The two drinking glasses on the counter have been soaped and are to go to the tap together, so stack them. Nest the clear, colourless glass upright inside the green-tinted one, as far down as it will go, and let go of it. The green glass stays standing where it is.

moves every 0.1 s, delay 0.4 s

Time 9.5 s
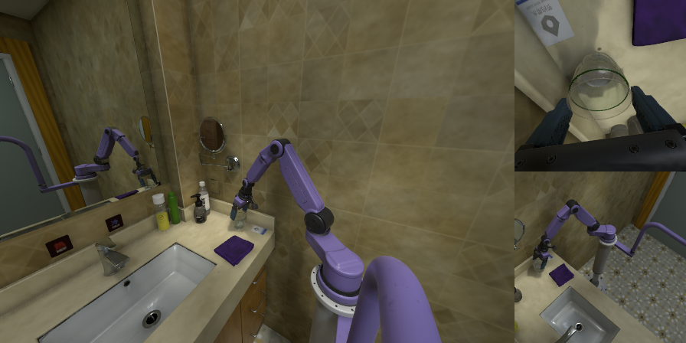C518 R471631456473594522439500421085e519529411

R499487499
R502477498
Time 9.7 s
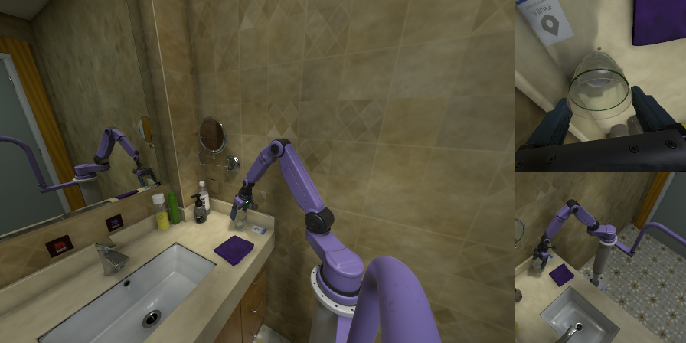C518 R472631457472594521439500421093e519529411

R506468496
R512468491
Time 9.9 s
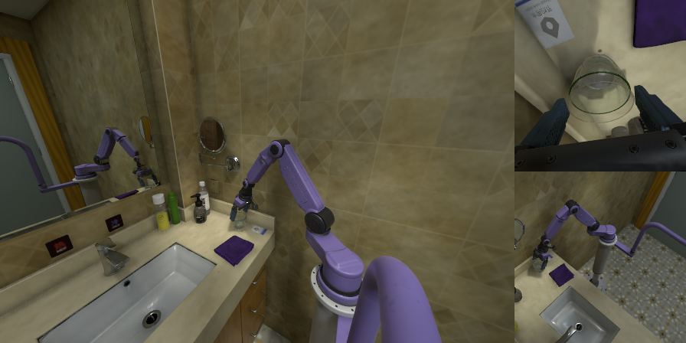C518 R472632457473594521439500421094e519529411

R520473486
R522480484
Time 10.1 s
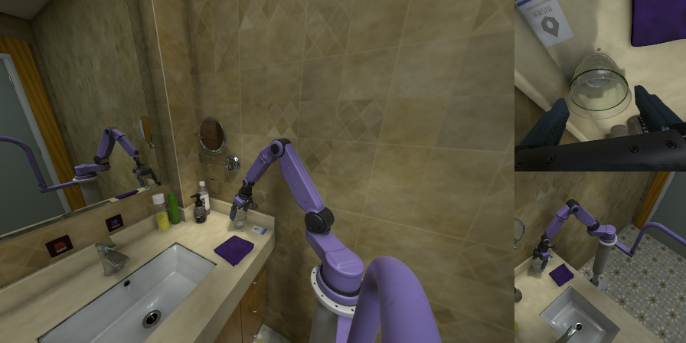C518 R471630456473594521439500421094e520528410

R519486486
R512492490
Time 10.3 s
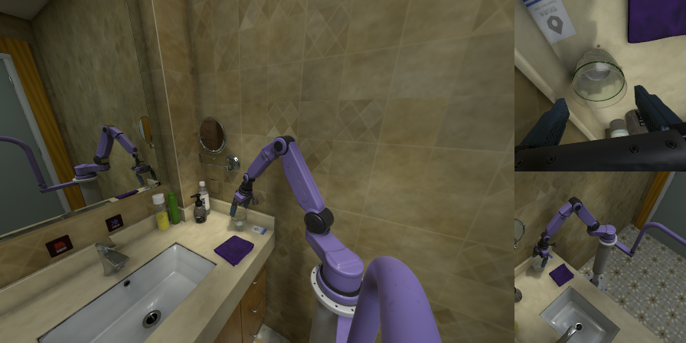C518 R473623455473594521439500421094e523524407

R505496495
R501499499
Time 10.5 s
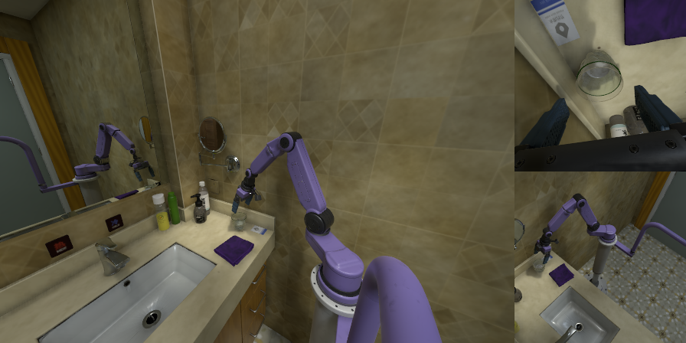C518 R477617452473594521439500421094e528520402

hold
hold
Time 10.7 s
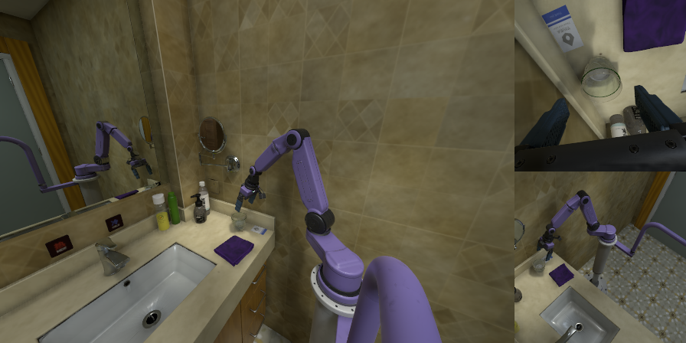C518 R481613449473594521439500421094e533518398

hold
hold
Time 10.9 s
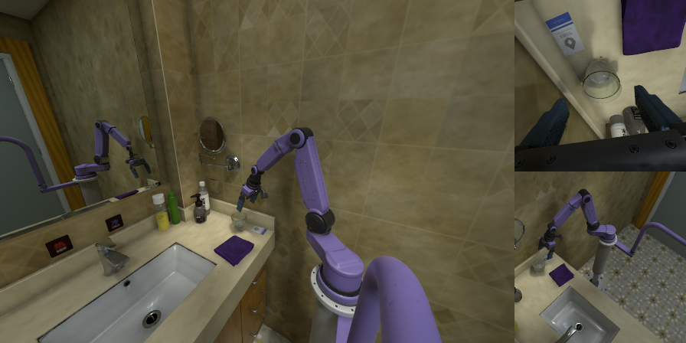C518 R482612448473594521439500421094e534517397

hold
hold
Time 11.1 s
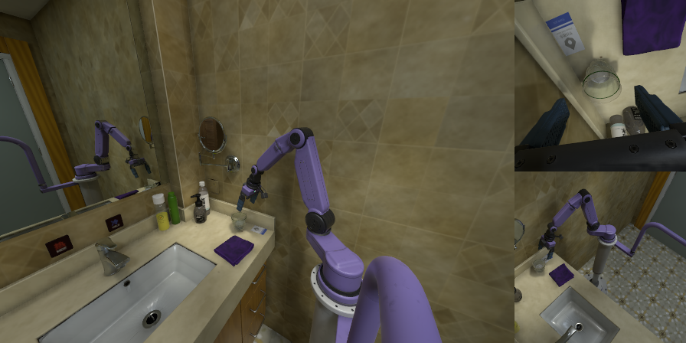C518 R482612448473594521439500421094e534517397

hold
hold
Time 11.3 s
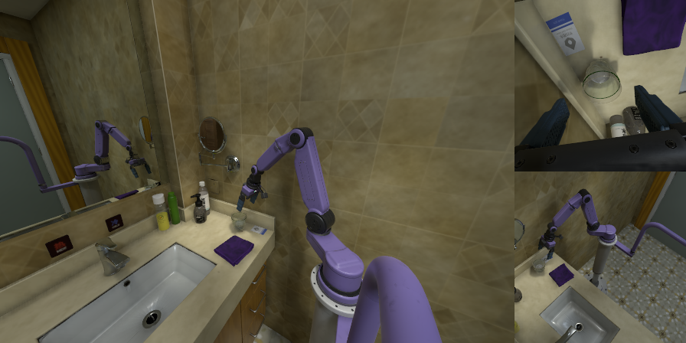C518 R482612448473594521439500421094e534517397

hold
hold
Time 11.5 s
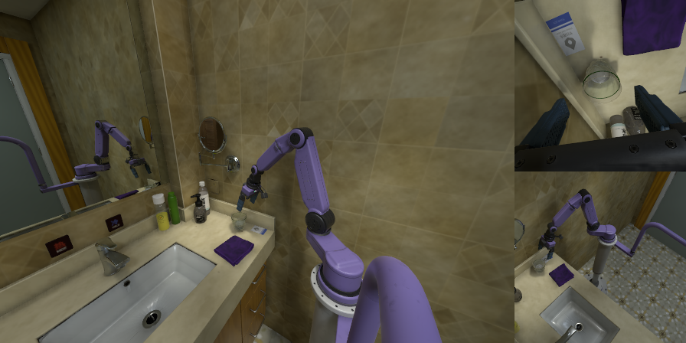C518 R482612448473594521439500421094e534517397

hold
hold
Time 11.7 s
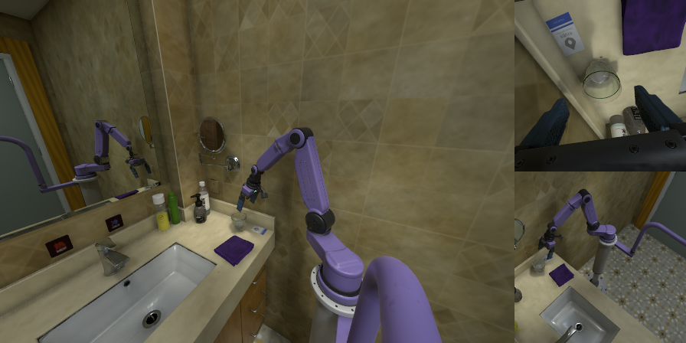C518 R482612448473594521439500421094e534517397

done
